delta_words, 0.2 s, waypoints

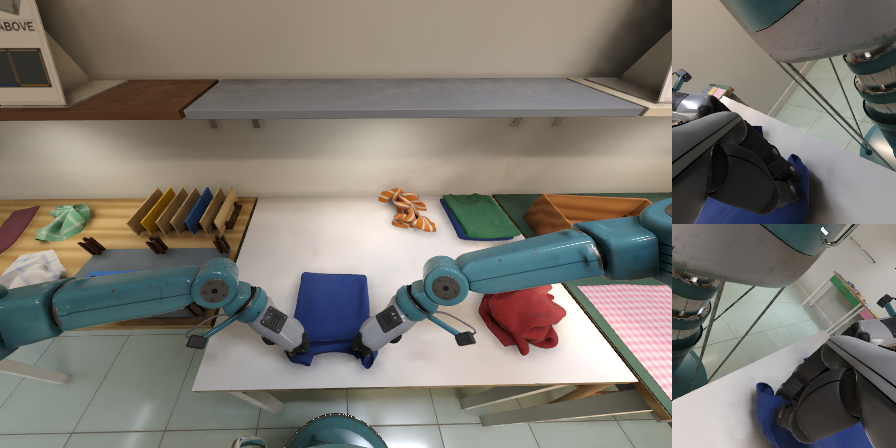R 77 526 141, -8 100 -3, -93 -8 -35, 0, tips 9 46 121, 18 53 124, 4 57 126. L -92 526 141, 8 100 -3, -94 9 33, 0, tips 14 -41 124, 22 -47 125, 7 -49 125. Base. Head -1 46. Camera 1340, 0 72 70, 100 0 0

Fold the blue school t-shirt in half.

R right 1 down 3 near 1 ccw 4 tipleft 1t510521490i502483492m501488494 L left 1 down 2 near 1 tipnear 1 cw 4 tipright 1 open 1t506468484i496521489m498511494
